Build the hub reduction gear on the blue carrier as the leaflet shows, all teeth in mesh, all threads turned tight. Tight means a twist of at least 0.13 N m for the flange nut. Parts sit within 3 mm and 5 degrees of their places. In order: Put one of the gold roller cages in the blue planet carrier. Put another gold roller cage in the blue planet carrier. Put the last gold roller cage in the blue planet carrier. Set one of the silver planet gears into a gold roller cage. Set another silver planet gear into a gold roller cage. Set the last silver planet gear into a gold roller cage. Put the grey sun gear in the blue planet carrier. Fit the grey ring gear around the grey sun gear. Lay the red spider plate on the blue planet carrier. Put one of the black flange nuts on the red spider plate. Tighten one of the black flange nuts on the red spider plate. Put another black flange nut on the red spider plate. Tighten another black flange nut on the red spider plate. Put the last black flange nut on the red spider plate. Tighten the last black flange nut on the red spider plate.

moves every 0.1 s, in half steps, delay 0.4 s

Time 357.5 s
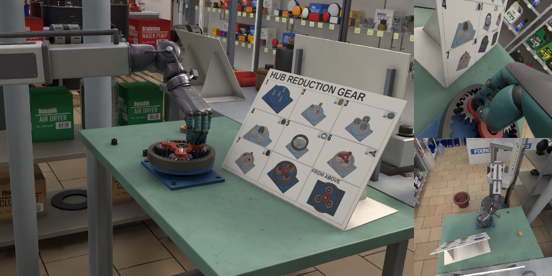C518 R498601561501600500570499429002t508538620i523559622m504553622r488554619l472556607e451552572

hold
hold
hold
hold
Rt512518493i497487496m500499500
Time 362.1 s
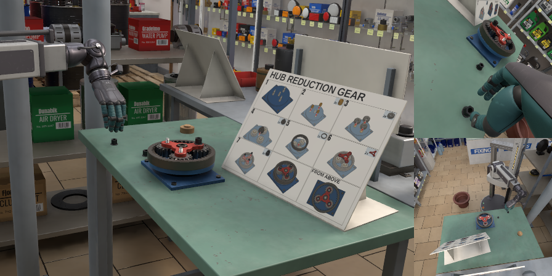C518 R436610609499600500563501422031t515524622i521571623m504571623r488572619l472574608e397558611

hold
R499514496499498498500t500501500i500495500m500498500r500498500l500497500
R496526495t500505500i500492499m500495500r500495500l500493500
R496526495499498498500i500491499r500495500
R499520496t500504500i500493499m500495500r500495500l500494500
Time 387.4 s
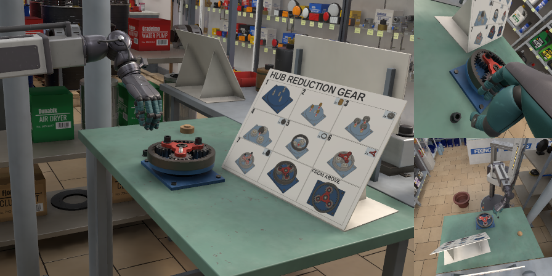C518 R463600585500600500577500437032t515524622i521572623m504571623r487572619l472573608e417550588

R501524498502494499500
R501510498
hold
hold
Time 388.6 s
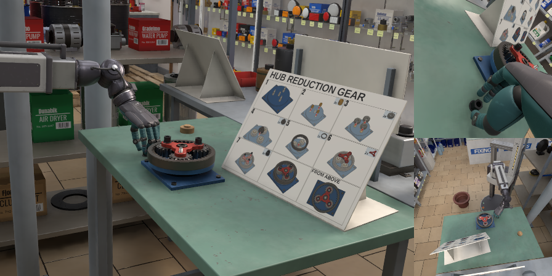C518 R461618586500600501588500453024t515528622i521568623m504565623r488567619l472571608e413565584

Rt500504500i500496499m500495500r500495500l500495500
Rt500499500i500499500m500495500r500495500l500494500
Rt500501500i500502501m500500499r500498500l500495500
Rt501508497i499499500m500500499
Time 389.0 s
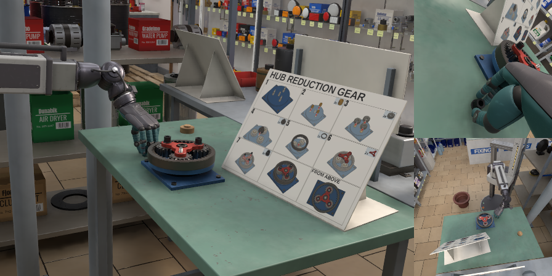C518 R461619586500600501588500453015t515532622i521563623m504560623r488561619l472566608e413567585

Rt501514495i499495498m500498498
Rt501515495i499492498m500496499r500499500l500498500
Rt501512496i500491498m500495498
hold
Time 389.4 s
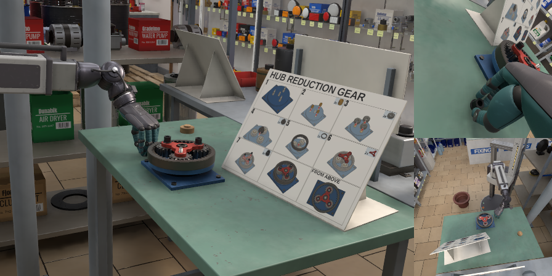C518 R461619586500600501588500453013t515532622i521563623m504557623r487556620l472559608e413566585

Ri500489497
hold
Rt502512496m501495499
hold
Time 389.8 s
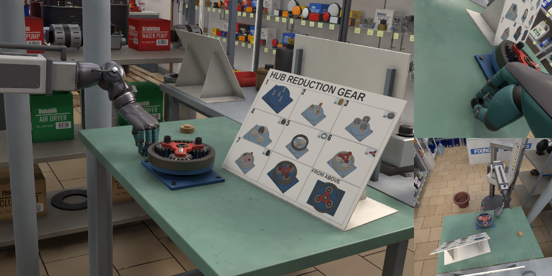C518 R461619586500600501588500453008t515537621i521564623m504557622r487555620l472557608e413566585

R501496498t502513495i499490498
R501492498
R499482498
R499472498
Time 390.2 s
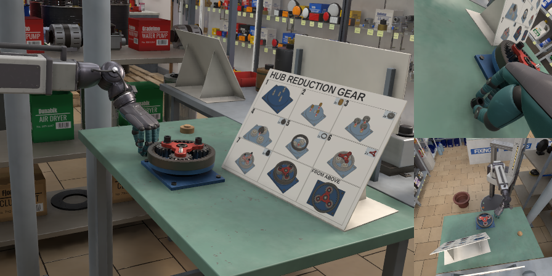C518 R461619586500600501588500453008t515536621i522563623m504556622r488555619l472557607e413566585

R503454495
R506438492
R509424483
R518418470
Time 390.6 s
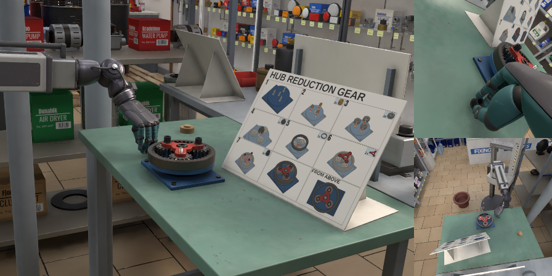C518 R461616586500600501588500453008t515536621i522562623m504555623r488555619l472557607e413565584

R529428450
R538448432499502502500
R548472421
R552490416500502500500
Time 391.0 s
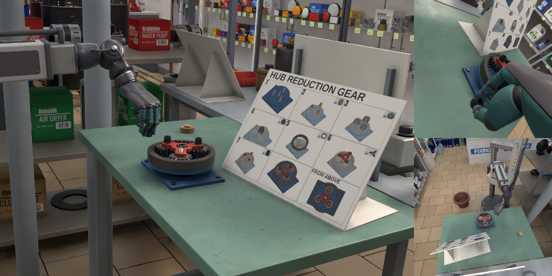C518 R463601584500600501588500453008t515536621i522562623m504555623r488555619l472557607e413554583

R552498414
R550500416
R546502424
R540504432499502498500
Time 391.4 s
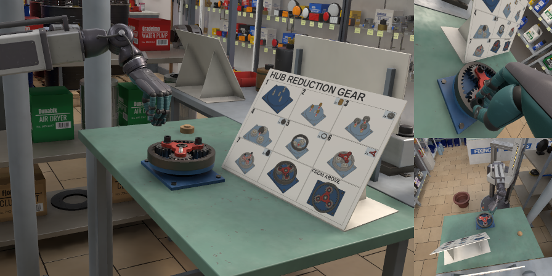C518 R472592569499600501588501453008t515536621i522562623m504555623r488555619l472557607e421544573

R533510442
R526514455
R518518470
R509518483
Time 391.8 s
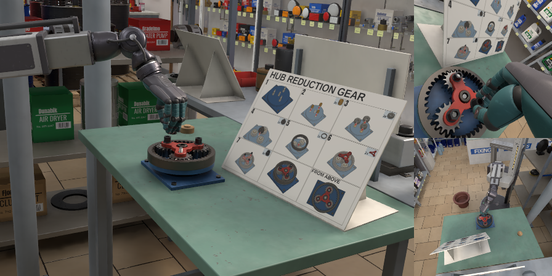C518 R482592552499600501588501452008t515536621i522562623m504555623r488555619l472557607e431544559

hold
R501504498m500495497
hold
hold
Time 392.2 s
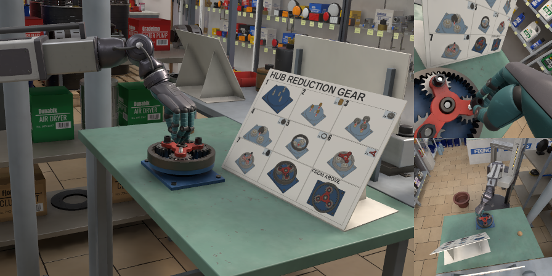C518 R487595544500600501588501452008t515536621i522562623m504555623r488555619l472557607e436546551

hold
R500502500494500495500
R498506501493500492500
R498510501496500493500
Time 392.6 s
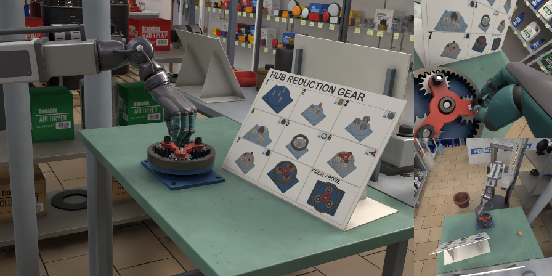C518 R487596544500600501587500451007t515536621i521562623m504555622r488555619l472557607e436548551

R499510498
R501510498
R501510498
hold
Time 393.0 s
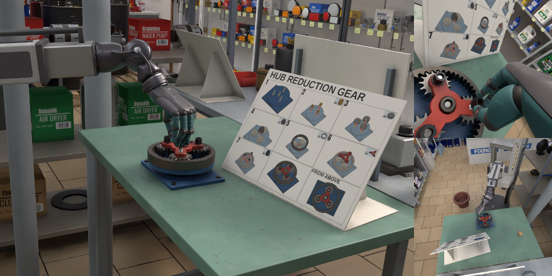C518 R487597544504600497587495452007t515536621i521562623m504555622r488555619l472557607e435549552

R501498498
hold
hold
hold
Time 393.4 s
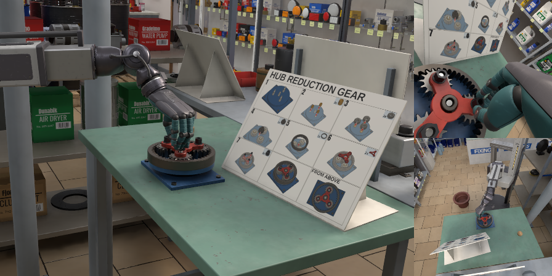C518 R487599544505600497587494452007t515536621i521562623m504555622r488555619l472557607e434552552

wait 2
R500500500t501510497i499494499m500497499
Rt500503500i500498500m500499500
Rt500499500i500501500m500501500
Rr500501500l500501500
Rt500499499m500501499r500502500l500502500
Rt500499500i500501500r500502500
R501500498t500496500i500503500m500503500r500504500l500504500
Rt500494500i500508500m500509500r500507500l501506500
Ri500504500m501511500r500510500l500510500
Ri500501499m500507500l500508500
R502500499501500502500t501499501i500498500m500502501
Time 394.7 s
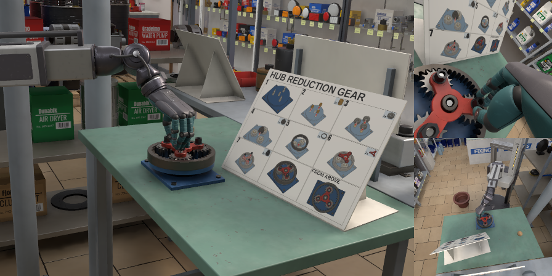C518 R487599544505600497587494452012t514534621i521564623m504557622r487557619l472558608e434551552

R505500503504500505500i500498500
R511500509507502508500l500501500
R520500519504502507500
R522500531
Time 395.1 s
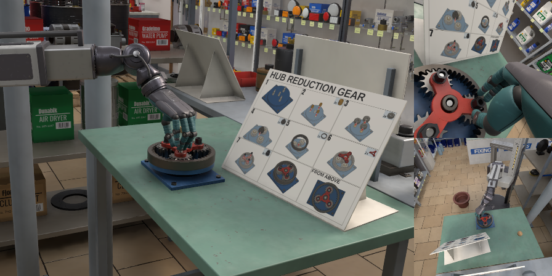C518 R487599544505600497587494452024t514528621i521569623m504567622r487565620l472566608e434551552

R512500540
R496500535
R477500494
R462500455
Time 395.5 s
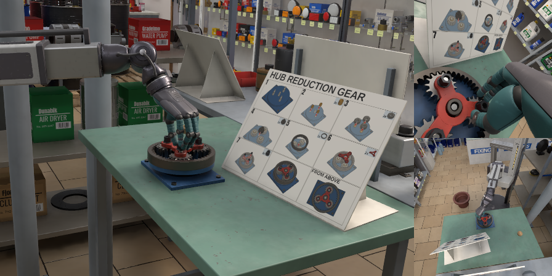C518 R489599547500600500587500451024t515528622i521567623m504567623r487567620l472569608e439550554

R458500435r500494499
R466500433
R498500457m500493498r500499500
R529500492i498492499m500498499
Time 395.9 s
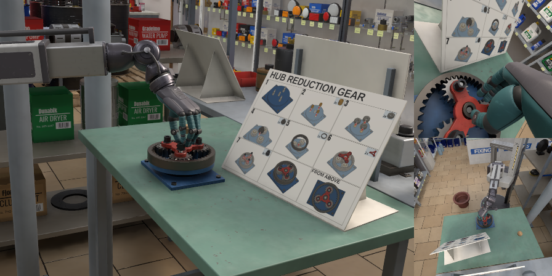C518 R489599552500600499587500451024t515528622i521567623m504567623r487572620l472569608e438550558

R546500535i499498500
R544500564500500500500
R521500563i500501500m500501500
R493500540
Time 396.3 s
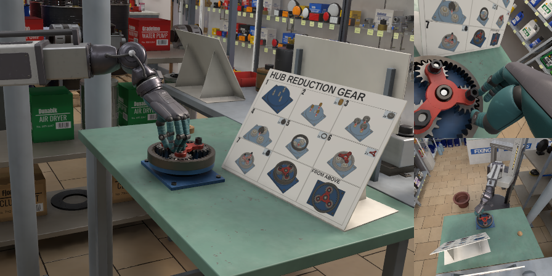C518 R484599541500600500587500451025t515528622i522568623m504567623r488567619l472569608e433550549

R471500494
R461500453
R457502431r499495499
R465502431m499496499r500493498
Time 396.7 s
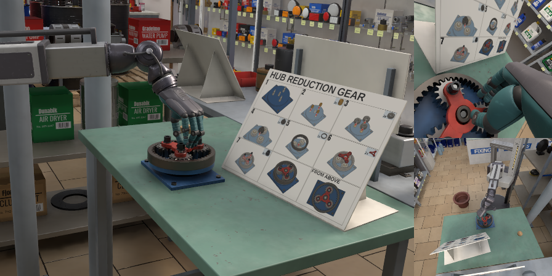C518 R491599552500600500587500451024t515528622i521567623m504567623r487567620l472569608e441550558

R495500456m500492499r500498499
R529498492i499492499m500498500r501500500
R548500534i500498500r500501500
R544502564m500501500
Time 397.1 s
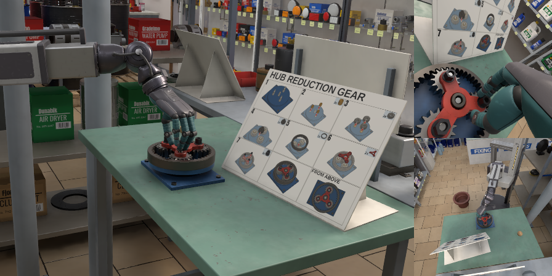C518 R485599546501600500588500452029t515528622i522571623m504573624r487569620l472569608e434550553

R519500563
R493500540
R472500491
R461502453
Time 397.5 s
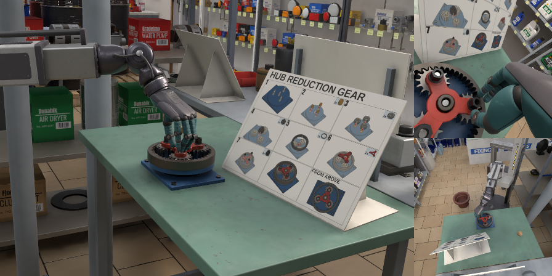C518 R489599544500600500587500451023t515528622i521566623m504566623r488567619l472569608e438550551

R457502433r499495500
R466500433r500494500
R495500456m500492498r500499500
R529500492i499492499m500498500
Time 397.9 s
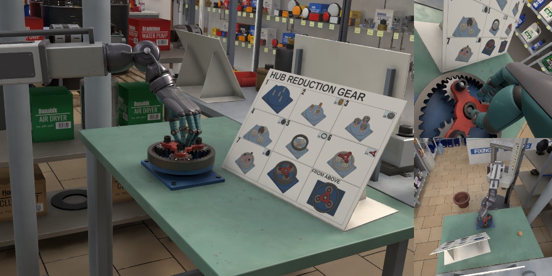C518 R489599552500600500587500451024t515528622i521567623m504567623r488572620l472569608e438550558

R548500534i500498500
R543500562m500501500
R521500563i500501500
R493500540
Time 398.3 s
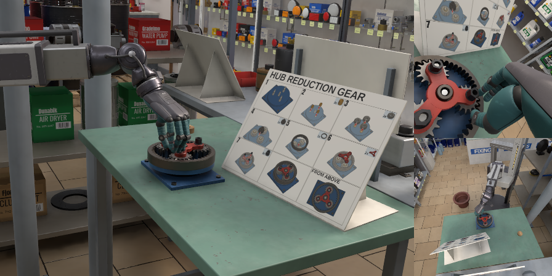C518 R484600541500600500587500451025t515528622i521568623m504567623r487567620l472569608e433551549

R471500494
R461500453
R457502431
R466502433m499496499r500494499
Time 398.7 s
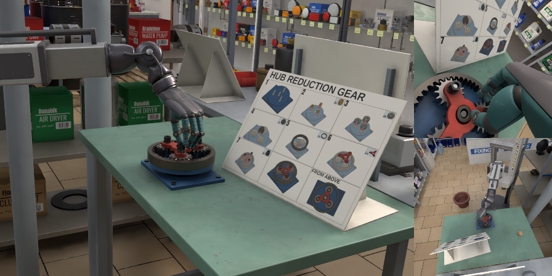C518 R491600552500600500587500451024t515528622i521567623m504567623r487567619l472569608e441550558

R495500456m499492498r500498500
R529498492i499493499m500498500
R548500534i500498499r500501500
R544502564
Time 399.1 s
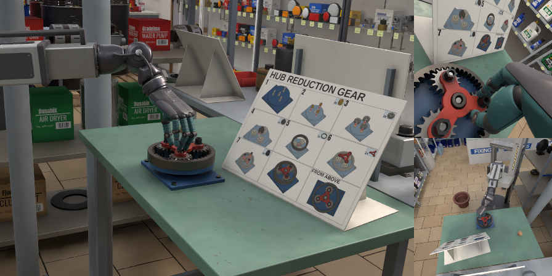C518 R485600546501600500588500452029t515528622i522570624m504573624r487569620l472569608e434551553

R519500563i500501500
R492500538
R472500491
R461500453
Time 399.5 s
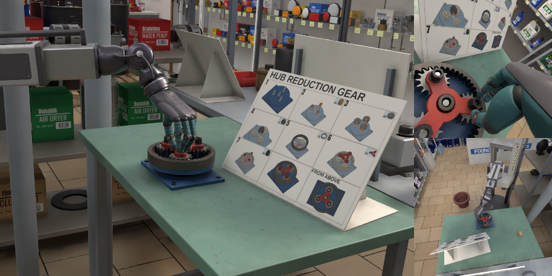C518 R489600544500600500587500451023t515528622i521566623m504567623r487567619l472569608e438551552

R457502433r499495499
R466502433r500494499
R495500456m499493498r500498500
R529498492i499492499m500498499
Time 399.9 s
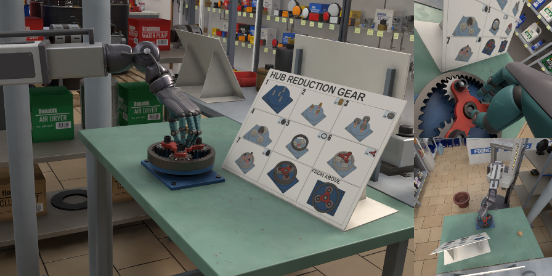C518 R490600553500600500587500451024t515528622i521567623m504567623r488570620l472569608e438551558

R548500534i500498500r500501500
R544502564m500501500
R519502563
R492500538
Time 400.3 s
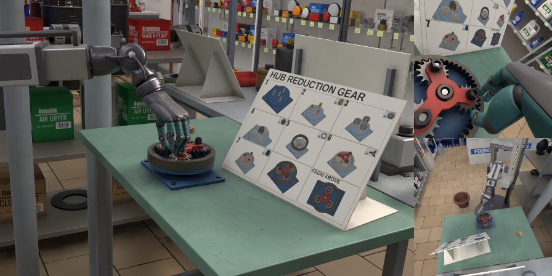C518 R484600541500600500587500451025t515528622i521569623m504567623r487567619l472569608e433551549

R472500491
R461500453r500499500
R457500433
R466500433m499495499r500494499
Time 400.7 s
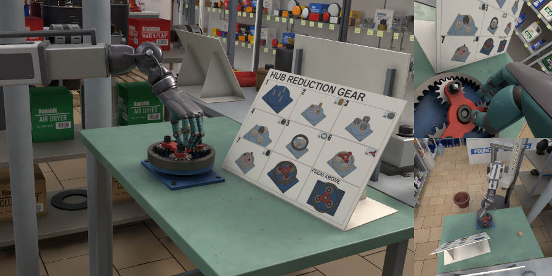C518 R491600552500600500587500451024t515528622i521567623m504567623r487568619l472569608e441551558

R496500457m500492498r500498500
R529500492i498492499m500498500r500499500
R548500534i500498499r500501500
R543500562
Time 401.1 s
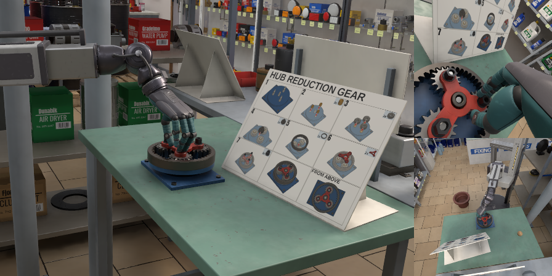C518 R485600546501600500587500452029t515528622i522570624m504573624r487569619l472569608e434551552

R518502561i500501500
R493502540
R473500493
R461500453
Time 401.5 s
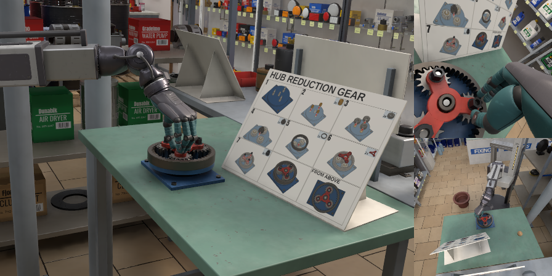C518 R489600544500600500587500451023t515528622i521566623m504567623r487567619l472569608e438551552

R457500433r499495499
R466500433r500493499
R495500456m500493498r500498500
R525500486i499492499m500498499
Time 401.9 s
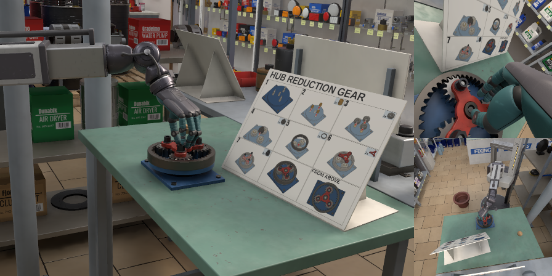C518 R489600552500600500587500451023t515528622i521567623m504567623r488572620l472569608e438551558

R533502511i500498500r500501500
R524502524m500501500
R511500516i500501500
hold
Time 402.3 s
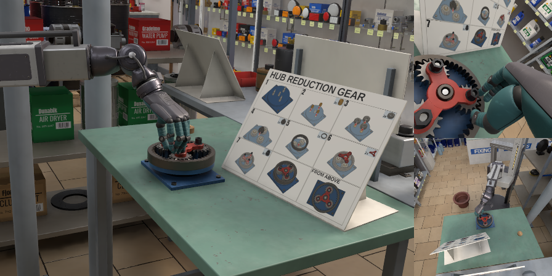C518 R484600541500600500587500451024t515528622i521568623m504567623r487566619l472569608e433551549

R499500498
hold
R503500503
R514500521
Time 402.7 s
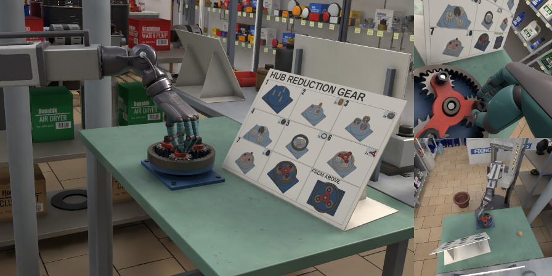C518 R489601544500600500587500451023t515528622i521567623m504567623r487567619l472569608e438551552

R521500537
R511500543
R491498532
R472500496
R462500455t501499500
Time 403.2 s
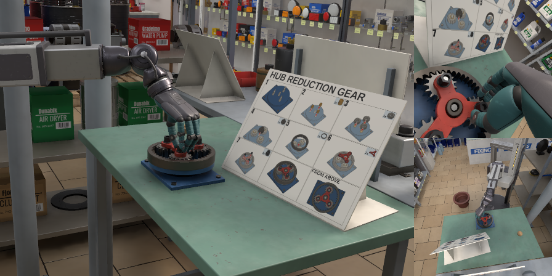C518 R489601546500600500587500451024t515528622i521567623m504567623r487567619l472569608e439551554

R458500435r500494499
R466500433m499495499r500494499
R495500456m500492498r500499500
R528500490i499492500m500498500
